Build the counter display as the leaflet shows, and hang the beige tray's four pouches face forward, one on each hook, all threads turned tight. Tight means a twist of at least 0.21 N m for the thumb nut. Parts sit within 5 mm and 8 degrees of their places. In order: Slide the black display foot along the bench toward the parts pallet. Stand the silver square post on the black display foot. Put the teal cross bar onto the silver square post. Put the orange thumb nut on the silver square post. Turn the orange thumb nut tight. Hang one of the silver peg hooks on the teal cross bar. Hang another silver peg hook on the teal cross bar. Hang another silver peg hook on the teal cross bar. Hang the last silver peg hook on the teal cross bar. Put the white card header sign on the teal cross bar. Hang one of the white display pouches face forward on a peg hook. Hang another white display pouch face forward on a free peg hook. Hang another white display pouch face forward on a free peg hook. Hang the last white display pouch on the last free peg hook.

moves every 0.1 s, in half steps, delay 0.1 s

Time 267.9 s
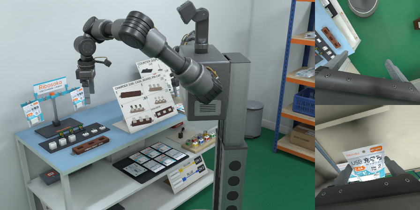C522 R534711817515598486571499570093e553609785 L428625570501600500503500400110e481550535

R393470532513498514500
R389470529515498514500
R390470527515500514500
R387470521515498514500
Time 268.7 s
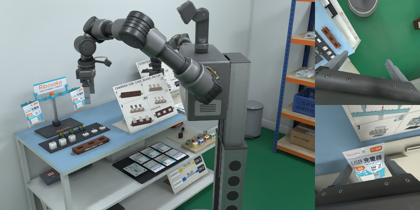C522 R490699825495600505570499572093e538612786 L428625570500600500503500400110e481550535

R390464484516498517500
R393462475516498517500
R395462467516498517500
R397460459518498517500
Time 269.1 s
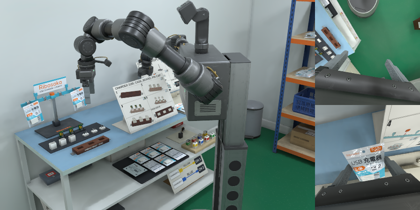C522 R467691821484597516569499573093e532613785 L428625570500600500503500400110e481550535

R399462451518498517500
R405462445518498517500
R408462439516498517500
R412462434518498517500e456500495
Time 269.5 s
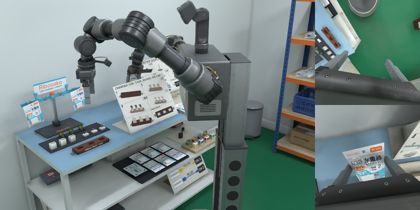C522 R448684811472592528568498573093e526615784 L428625570500600500503500400110e481550535

R415464429519498515500e452500494
R419466423518498517500e445500488
R421468420516498517500
R423468420518498517500
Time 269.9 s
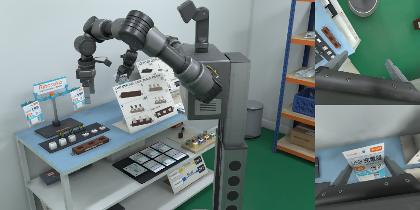C522 R431677796461584539567497574093e515615782 L428625570500600500503500400110e481550535

R426470419519498515500
R427474415519498515500
R427476413517498515500e412492465
R430480412517498515500e408476456
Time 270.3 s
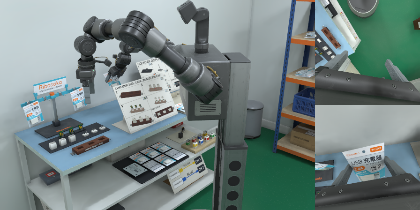C522 R416671779452573548567496574093e499616776 L428625570500600500503500400110e481550535

R430480410519498515500e403464442
R432484410519498515500e401464433
R430488410519498515500e395458419
R428494409517498515500e392456404
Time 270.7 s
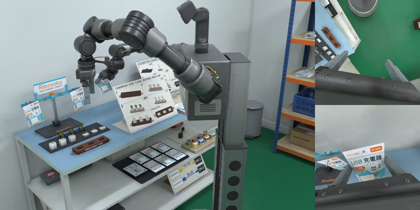C522 R403668761443561555566494575093e479608762 L428625570500600500503500400110e481550535

R428498411517500515500e397468393
R429506414517500515500
R429514416517500513500
R428526419515498512500
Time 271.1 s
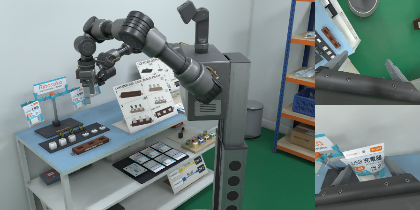C522 R388668743437548562567492574093e461606740 L428625570500600500503500400110e481550535

R427534423515498514500
R425546429515498514500
R427552438515498512500
R429562447514498512500
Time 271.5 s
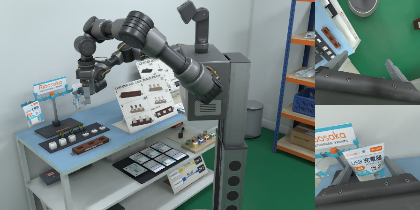C522 R373675728433535566567491573093e451616718 L428625570500600500503500400110e481550535

R436566459512498509500
R449560472510498509500
R465546483507498506500
R483524494
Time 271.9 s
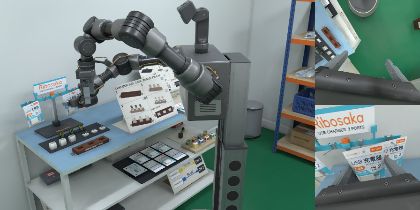C522 R361687719431525568568489573093e449629702 L428625570500600500503500400110e481550535

hold
R501502502500500500500
hold
hold
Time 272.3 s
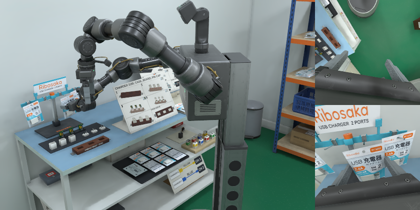C522 R360689719430524568567489573093e449630701 L428625570500600500503500400110e481550535

hold
R500498500
R497496503
R494494507
